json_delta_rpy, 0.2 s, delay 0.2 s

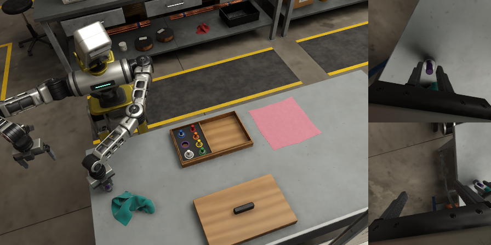R 390 -340 212, 0 0 -100, 0 100 0, 110. L 509 -108 43, 0 1 -100, -38 92 1, 33. Base. Camera 1214 143 1238, -61 13 -78, 30 95 -8

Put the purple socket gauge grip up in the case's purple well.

{"left": {"position": {"x": 0.0, "y": 0.1, "z": -0.5}, "rotation": {"roll": 0.0, "pitch": -0.2, "yaw": 0.0}, "grip": 0.27}}
